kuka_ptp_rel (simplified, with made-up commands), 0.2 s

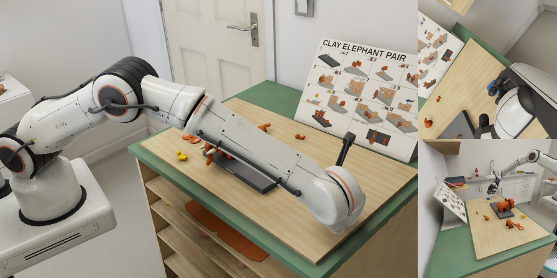R joints 53 56 65 25 87 -29, 629 -362 98, 18 91 -37, 66 -39 -64, 30, tips 23 31 156, 23 102 157, 9 62 106, -14 57 94, -31 55 84. Torso joints 486. Base. Camera 64 -934 730, 38 76 -52, 86 -50 -11

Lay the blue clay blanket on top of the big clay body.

PTP_REL {A1 -1.55, A2 1.83, A3 -4.75, A4 -0.55, A5 -1.63, A6 -11.57}
GRIP(29.1)
